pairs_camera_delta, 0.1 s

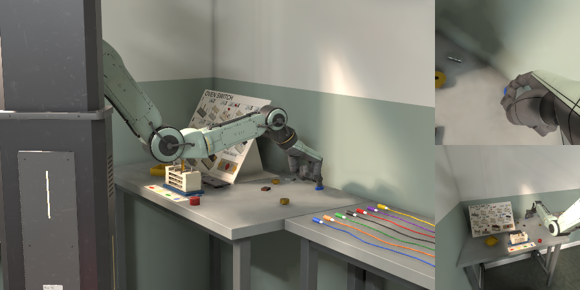R 263 132 2120, 1 98 19, 89 -10 45, 0, tips 41 93 113, 37 132 145, 7 48 77, -13 45 71. Base. Camera 545, 0 -98 -19

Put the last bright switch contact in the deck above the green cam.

position x=+0 y=+1 z=+0 rotation rx=+0.0 ry=+0.0 rz=+0.1 thumb thumb_x=+0 thumb_y=+0 thumb_z=+0 index index_x=+1 index_y=+0 index_z=+0 middle middle_x=+0 middle_y=-1 middle_z=+0 ring ring_x=+0 ring_y=+0 ring_z=+0 | base forward=+0 left=+0 turn_left=+0.0
